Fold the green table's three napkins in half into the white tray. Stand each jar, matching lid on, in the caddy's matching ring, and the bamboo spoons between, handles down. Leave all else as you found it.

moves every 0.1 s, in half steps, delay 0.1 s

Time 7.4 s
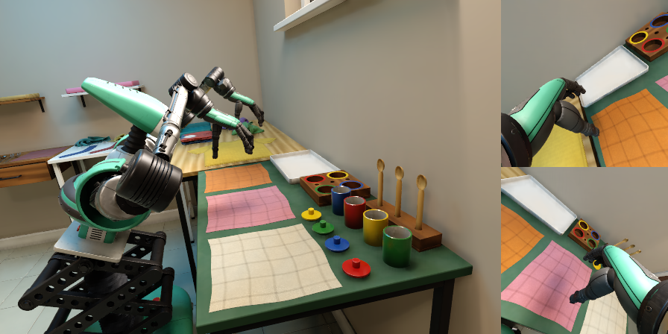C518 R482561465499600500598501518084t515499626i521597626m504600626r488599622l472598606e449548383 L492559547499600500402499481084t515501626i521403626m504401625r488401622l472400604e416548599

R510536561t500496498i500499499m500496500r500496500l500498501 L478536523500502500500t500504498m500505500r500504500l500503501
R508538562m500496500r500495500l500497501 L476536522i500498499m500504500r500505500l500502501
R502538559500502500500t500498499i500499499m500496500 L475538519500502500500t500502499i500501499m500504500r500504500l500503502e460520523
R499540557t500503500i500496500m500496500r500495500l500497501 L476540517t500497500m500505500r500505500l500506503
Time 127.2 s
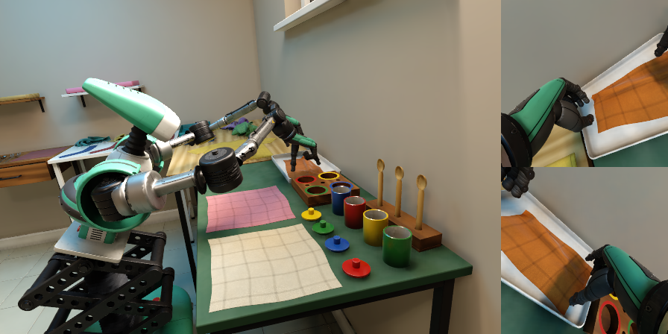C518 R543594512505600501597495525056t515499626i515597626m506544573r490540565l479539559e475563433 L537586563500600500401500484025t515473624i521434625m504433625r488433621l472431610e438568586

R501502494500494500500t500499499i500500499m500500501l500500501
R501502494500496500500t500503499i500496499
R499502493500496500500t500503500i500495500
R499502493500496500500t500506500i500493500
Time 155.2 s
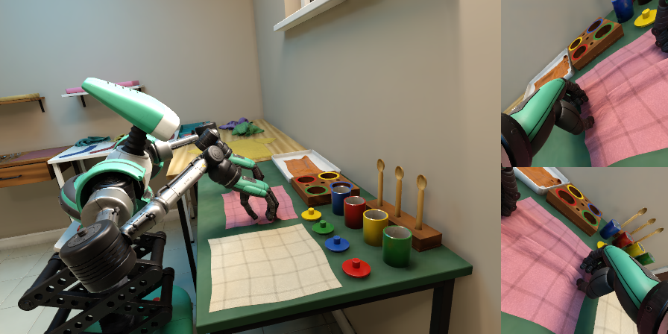C518 R497603440507600501599493516022t515532623i521570625m504570625r488570622l472572609e427573364 L489603490507600501401507484034t515477623i521428625m504428625r487427622l473425609e447567570

Rt500483502
Rt500479502i500503500m500504500r500504500l500504500 Lt500516501i500496500m500497500r500496500l500496500
R496506498t500478502 Lt500517501
Rt500477502i500503500 Lt500518501r500497500
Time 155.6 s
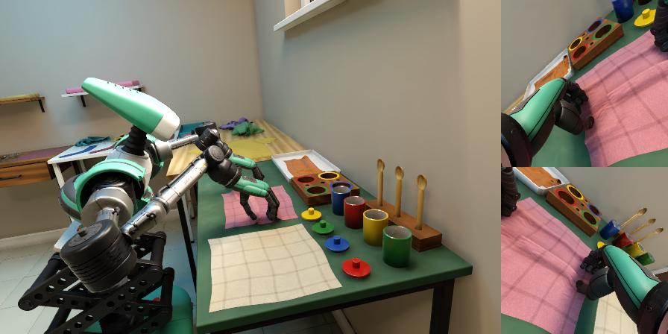C518 R498603440507600501599493516029t515527623i521572625m504572625r488573622l473575610e427573364 L489603490507600501401507484037t515478623i521426625m504426625r487426622l473423609e447567570

Rt500479501 Lt500517501
Rt500477500i500504500m500504500r500504500l500503500 L496506498t500521500i500496500m500496500r500496500l500496500
Rt499477500 Lt500521500
R496508500 Lt500519499
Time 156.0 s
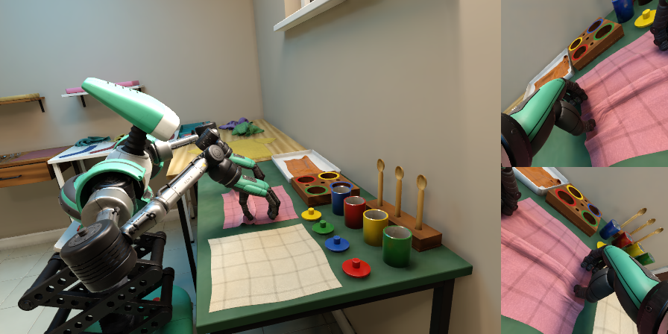C518 R498602440506600501599493516043t516517624i521575625m504576625r488576622l473578610e427573364 L489603490506600501401507484048t515486624i521423625m504423625r487422622l473420609e447567570

hold
R496508500 Lt501513499
Lt501510500
R495506497t499487500 L495506497t501508500
Rt499490500 Lt501507500
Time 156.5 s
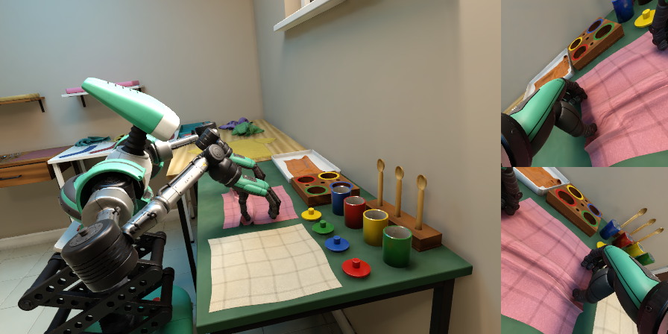C518 R498602440506600501599494516052t515511624i521577625m504578625r488578622l473579610e428573364 L489603490506600501401506484056t515492624i521421625m504421625r487420622l473418609e447567570

Rt499492500 Lt500506500
Rt499494500 Lt500505500
Rt499495500 Lt500505500
Rt499497500 Lt501504500
Rt499498500 L498508499t501503500
Rt499499500 Lt501502500
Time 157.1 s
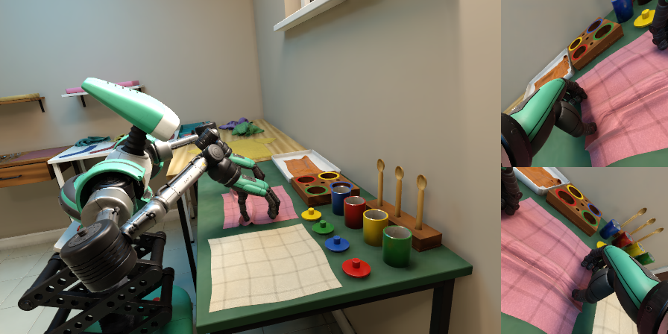C518 R497602440506600501599494516052t515510625i521577625m504578625r488578622l473579610e427573364 L489603490506600501401506484054t515490624i521421625m504421625r487420622l473418609e447567570

Rt499500500
R500506500t499501500 Lt501501501
Rt499502500 Lt501500501
Rt499502500 Lt501500501
Rt499503500 L498508499t501499500
Rt499504500 Lt501499500
Rt499505500 L500508500t501499500
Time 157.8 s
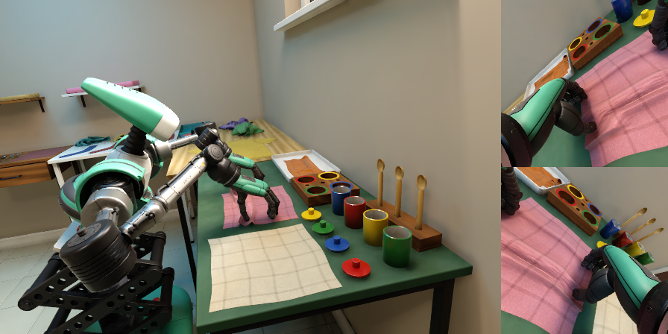C518 R497602440506600501599494516051t515511625i521577625m504578625r488578622l473579610e427573364 L488603490506600501401506484052t515488625i521421625m504421625r487420622l473418609e447567570

R502508501t499506500 Lt501499500
Rt499507500 L502506501t501498500
R503506499t499508499
R503506499t500504500i500504500m500503500r500503500l500504500 Lt501502500i500496500m500496500r500496500l500497500
Rt500504499 L502508501
Lr500497500
Lt501502500
